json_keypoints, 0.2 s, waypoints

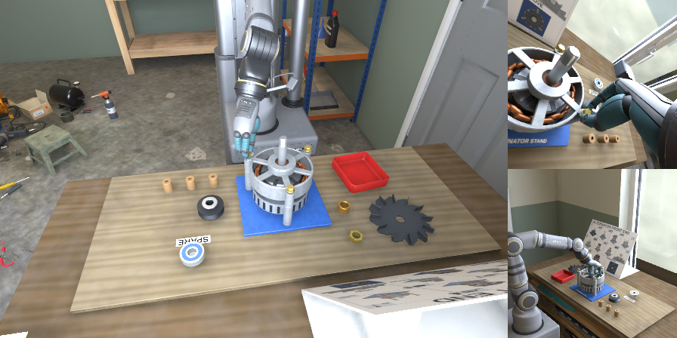R 418 -74 130, -2 0 -100, 87 -50 -2, 2, tips 13 29 104, 14 49 105, 6 37 56. Base. Camera 913 -126 527, -74 10 -67, 14 99 -1
{"arm": {"points": [420.7, -73.9, 249.7, 409.1, -68.2, 129.9, 427.9, -79.1, 129.5], "thumb": [13.1, 28.7, 103.8], "index": [13.5, 49.4, 105.4], "middle": [5.7, 36.7, 55.9]}, "base": [0.0, 0.0, 0.000]}

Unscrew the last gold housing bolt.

{"arm": {"points": [420.0, -72.8, 250.6, 409.5, -73.9, 130.6, 429.5, -72.9, 130.5], "thumb": [13.9, 39.0, 100.4], "index": [15.4, 37.4, 100.7], "middle": [5.7, 36.7, 53.9]}, "base": [-0.1, -0.1, 0.000]}
